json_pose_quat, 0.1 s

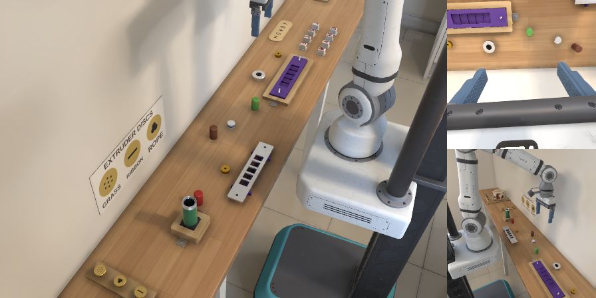R 412 -175 316, 0 0 -100, 0 100 0, 103. Base. Camera 47 1035 1102, 25 -64 -73, -92 -38 2
{"arm": {"position": [0.412, -0.175, 0.316], "rotation": [0.001, 0.000, -1.000, 0.000], "gripper": 0.103}, "base": [0.000, 0.000, 0.000]}

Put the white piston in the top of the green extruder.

{"arm": {"position": [0.418, -0.152, 0.277], "rotation": [0.000, 0.000, -1.000, 0.000], "gripper": 0.063}}
